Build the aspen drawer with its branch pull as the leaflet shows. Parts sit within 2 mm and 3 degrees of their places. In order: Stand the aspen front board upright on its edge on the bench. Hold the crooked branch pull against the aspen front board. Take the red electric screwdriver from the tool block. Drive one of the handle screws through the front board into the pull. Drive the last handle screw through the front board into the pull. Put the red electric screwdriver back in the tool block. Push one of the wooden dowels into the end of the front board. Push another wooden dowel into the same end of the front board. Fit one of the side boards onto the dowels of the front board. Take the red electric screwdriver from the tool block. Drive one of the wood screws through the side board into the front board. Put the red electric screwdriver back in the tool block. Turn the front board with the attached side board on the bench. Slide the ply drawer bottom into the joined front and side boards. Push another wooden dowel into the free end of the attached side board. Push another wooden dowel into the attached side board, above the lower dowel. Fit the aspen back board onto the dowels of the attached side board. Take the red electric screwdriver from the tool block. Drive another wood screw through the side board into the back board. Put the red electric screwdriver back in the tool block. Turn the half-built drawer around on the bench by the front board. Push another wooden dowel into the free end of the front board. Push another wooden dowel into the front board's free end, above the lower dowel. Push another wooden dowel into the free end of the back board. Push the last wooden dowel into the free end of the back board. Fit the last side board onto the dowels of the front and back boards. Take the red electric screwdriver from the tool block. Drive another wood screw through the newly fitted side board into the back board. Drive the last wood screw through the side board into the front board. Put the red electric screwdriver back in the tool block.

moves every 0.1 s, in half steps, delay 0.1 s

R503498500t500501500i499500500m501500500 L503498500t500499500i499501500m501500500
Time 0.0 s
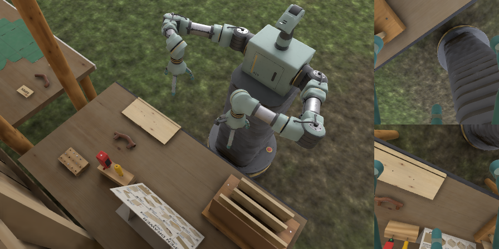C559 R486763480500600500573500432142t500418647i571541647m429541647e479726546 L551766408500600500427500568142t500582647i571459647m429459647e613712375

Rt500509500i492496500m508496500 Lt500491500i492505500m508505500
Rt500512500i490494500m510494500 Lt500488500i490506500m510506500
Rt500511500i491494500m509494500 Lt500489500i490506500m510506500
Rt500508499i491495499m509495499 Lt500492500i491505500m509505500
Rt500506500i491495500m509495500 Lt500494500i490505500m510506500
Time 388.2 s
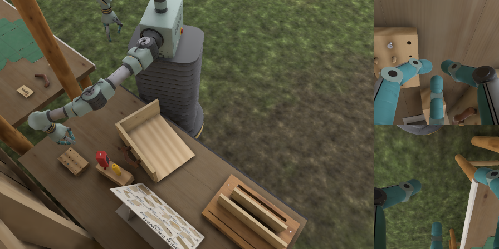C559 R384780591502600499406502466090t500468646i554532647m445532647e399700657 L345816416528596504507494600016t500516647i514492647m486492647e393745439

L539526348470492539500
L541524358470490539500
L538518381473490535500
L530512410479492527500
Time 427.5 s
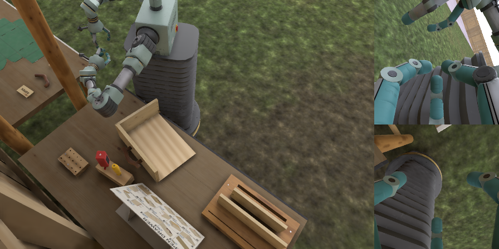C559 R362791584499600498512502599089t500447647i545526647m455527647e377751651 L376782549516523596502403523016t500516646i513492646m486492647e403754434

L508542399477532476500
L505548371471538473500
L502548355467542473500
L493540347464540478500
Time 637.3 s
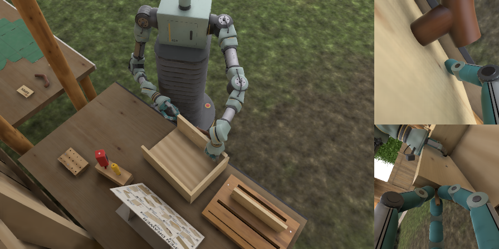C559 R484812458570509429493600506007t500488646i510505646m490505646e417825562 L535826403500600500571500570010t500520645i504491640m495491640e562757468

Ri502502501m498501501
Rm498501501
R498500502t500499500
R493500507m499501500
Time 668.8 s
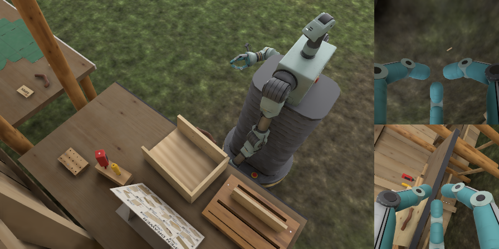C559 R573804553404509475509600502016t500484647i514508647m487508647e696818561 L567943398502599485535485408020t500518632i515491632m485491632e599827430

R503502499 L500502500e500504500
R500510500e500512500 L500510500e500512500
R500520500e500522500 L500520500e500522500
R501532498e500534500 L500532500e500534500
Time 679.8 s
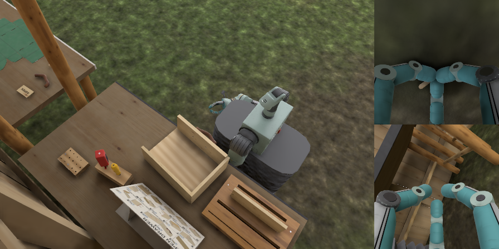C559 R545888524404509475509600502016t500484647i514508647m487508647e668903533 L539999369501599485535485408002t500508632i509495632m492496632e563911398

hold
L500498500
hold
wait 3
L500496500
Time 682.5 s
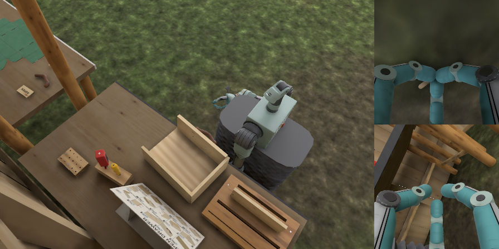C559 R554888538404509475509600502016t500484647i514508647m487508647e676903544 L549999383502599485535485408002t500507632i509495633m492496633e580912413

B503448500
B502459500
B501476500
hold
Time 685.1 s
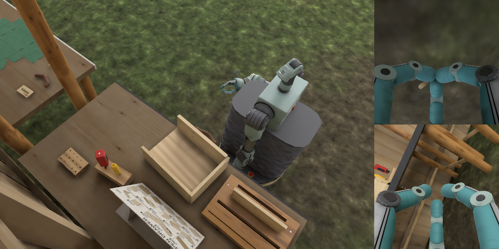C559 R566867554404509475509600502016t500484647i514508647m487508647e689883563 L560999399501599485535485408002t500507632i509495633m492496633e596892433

R501436498e500438500 L500436500e500438500
R501438498e500438500 L500436500e499438502
R503436499e500438500 L502434501e502438501
R502438501e500438500 L502438501e500438500
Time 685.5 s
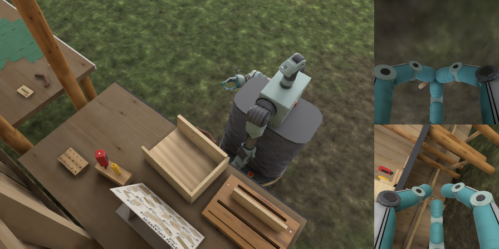C559 R566858554404509475509600502016t500484647i514508647m487508647e689874563 L560996399501599485535485408002t500507632i509495633m492496633e596883433

R502438501e500438500 L500438500e498438499
R500436500e499438502 L500438500e500438500
R501436498e500438500 L500438500e498438499
R501438498e500438500 L500438500e497438501
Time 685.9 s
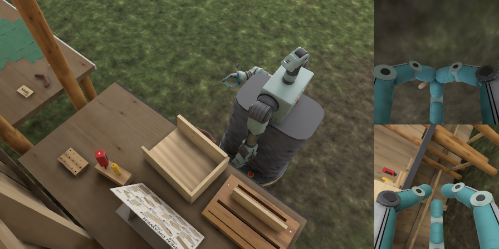C559 R566849554404509475509600502016t500484647i514508647m487508647e689865563 L561987399501599485535485408002t500507632i509495633m492496633e596874433

R501436498e500438500 L500436500e500438500
R501438498e500438500 L500438500e498438499
R501436498e500438500 L500436500e500438500
R501434498e500438500 L501436498e500438500
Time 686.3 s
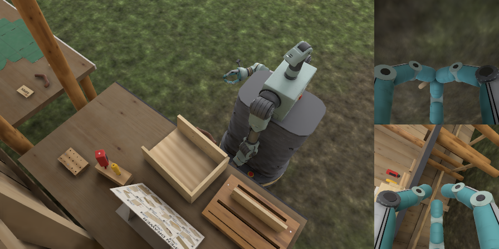C559 R566839554404509475509600502016t500484647i514508647m487508647e689856563 L560978399501599485535485408002t500507632i509495633m492496633e596865433

R503438499e500438500 L501438498e498438499
R502438501e500440500 L500438500e498440499
R502438501e500440500 L500440500e498440499
R500438500e500440500 L500440500e497440501
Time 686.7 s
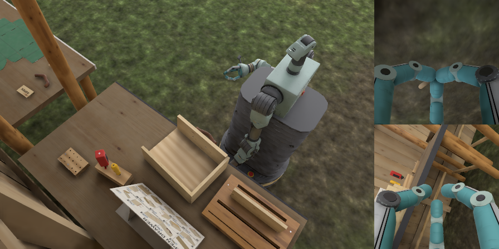C559 R566830554404509475509600502016t500484647i514508647m487508647e689847563 L561969399501599485535485408002t500507632i509495633m492496633e596856433

R501438498e500440500 L500438500e499440502
R501436498e500440500 L500438500e500440500
R501438498e500440500 L500438500e500440500
R503438499e500440500 L503438499e500440500
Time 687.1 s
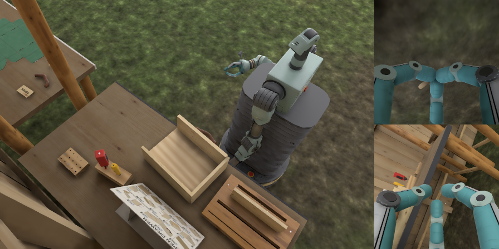C559 R566821554404509475509600502016t500484647i514508647m487508647e689838563 L560960399501599485535485408002t500507632i509495633m492496633e596847433

R503438499e500440500 L501438498e500440500
R503440499e500440500 L501440498e498440499
R501442498e500440500 L500442500e495440497
R501448498e503440499 L500448500e487438495
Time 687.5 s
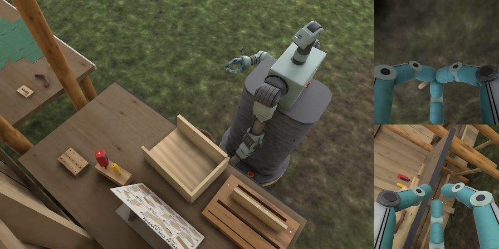C559 R566812554404509475509600502016t500484647i514508647m487508647e689829563 L560951399501599485535485408002t500507632i509495633m492496633e596838433

R501456498e503444499 L500456500e483444493
R503466499e503456499 L500466500e485456494
R503476499e502472501 L500478500e492472498
hold
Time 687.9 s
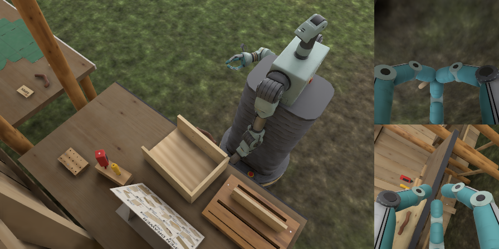C559 R566806554404509475509600502016t500484647i514508647m487508647e690820563 L560944399501599485535485408002t500507632i509495633m492496633e594829432

hold
hold
hold
R500496500 E495500
E476499
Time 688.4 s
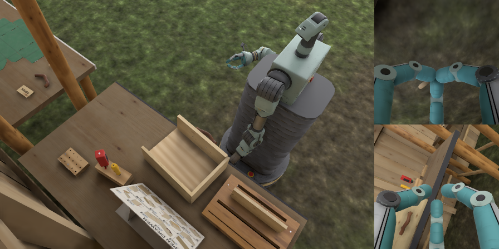C559 R566804554404509475509600502016t500484647i514508647m487508647e690819563 L560943400501599485535485408002t500507632i509495633m492496633e593828432

E445498
E410497
E378496
E355495
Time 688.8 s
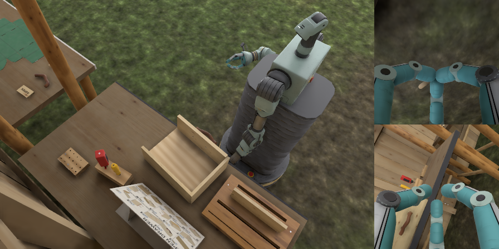C559 R566804554404509475509600502016t500484647i514508647m487508647e690819563 L560943400501599485535485408002t500507632i509495633m492496633e593828432

E344494
E345494
E358495
E383496
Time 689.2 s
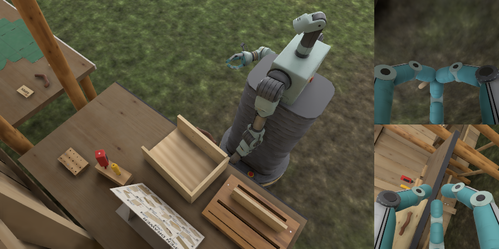C559 R566804554404509475509600502016t500484647i514508647m487508647e690819563 L560943400501599485535485408002t500507632i509495633m492496633e593828432

E418497
hold
hold
hold
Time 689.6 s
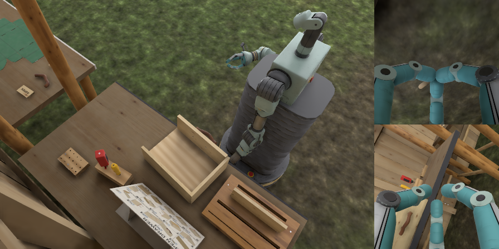C559 R566804554404509475509600502016t500484647i514508647m487508647e690819563 L560943400501599485535485408002t500507632i509495633m492496633e593828432

hold
hold
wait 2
B501500502
B504498508
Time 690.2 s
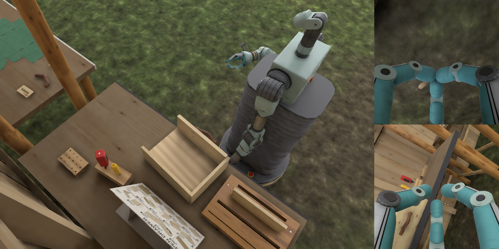C559 R566804554404509475509600502016t500484647i514508647m487508647e690819563 L560943400501599485535485408002t500507632i509495633m492496633e593828432

B509496517
B514493527
L500496500 B520491537
B525489547
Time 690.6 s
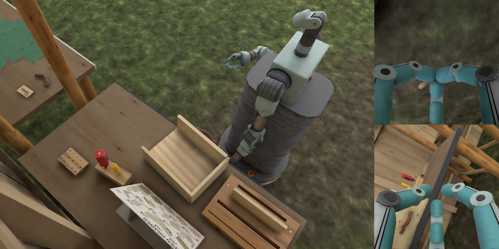C559 R562804554405509471509600503016t500484647i514508647m487508647e685819568 L562943399502599485539486409002t500507632i509495633m492496633e594828433

B530488556
B533487563
B537485570
B541484576
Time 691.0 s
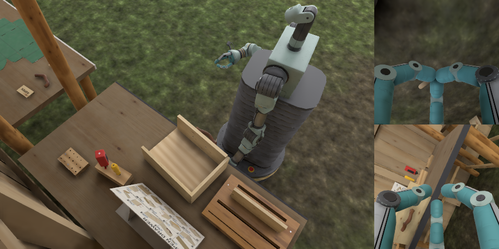C559 R546804553410509457508600504016t500484647i514508647m487508647e666819585 L569943400504599485552485416002t500507632i509495633m492496633e596828438

B544483581
B545483585
B546482587
B547482589
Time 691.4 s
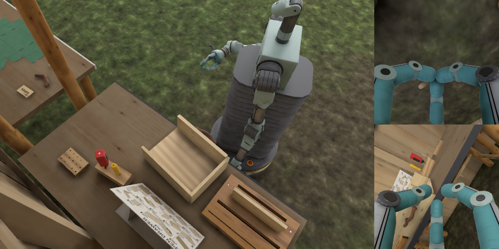C559 R523804547422509439507600506016t500484647i514508647m487508647e633819604 L579943402507599487569485429002t500507632i509495633m492496633e597828445

B548482589
B547482588
B546482585
B544483581
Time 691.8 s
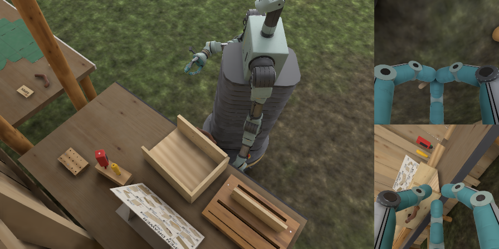C559 R500804534439509421506600507016t500484647i514508647m487508647e592819616 L590943408510599489584485448002t500507632i509495633m492496633e596828453

B541484577
B538485571
R504496499 B534486565
B530488557
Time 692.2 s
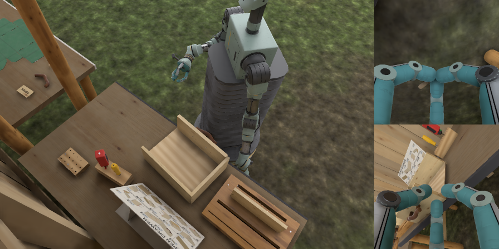C559 R482804518457509410504600508016t500484647i514508647m487508647e555819618 L597943414513599491594485468002t500507632i509495633m492496633e594828460

B525489549
B521491540
B516493530
B511496520
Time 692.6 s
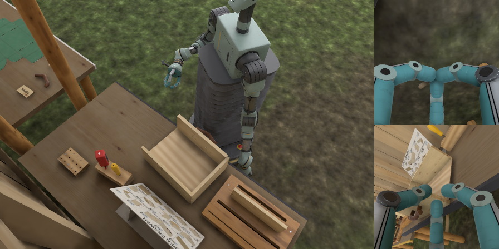C559 R473804506471509405503600509016t500484647i514508647m487508647e531819616 L601943419514599493597485481002t500507632i509495633m492496633e591828465

B505498510
B501497506
B500494510
B501488520
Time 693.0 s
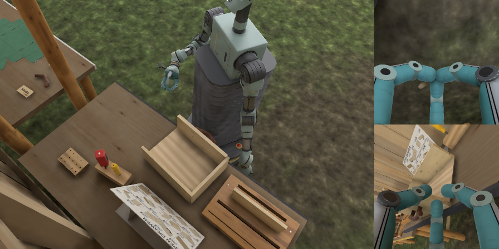C559 R471804502474509404502600509016t500484647i514508647m487508647e524819614 L603943421514599494598485485002t500507632i509495633m492496633e591828466

B502482531
B503476541
B505471551
B506467559
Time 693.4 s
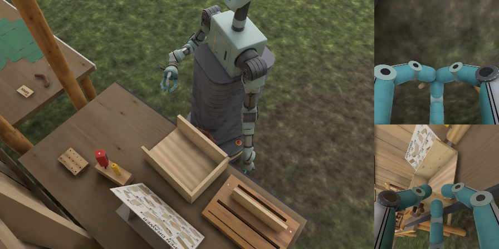C559 R470804500482509402502600509016t500484647i514508647m487508647e514819616 L608943429514599495599485493002t500507632i509495633m492496633e592828473

B506463566
B506459572
B507456578
B508453582
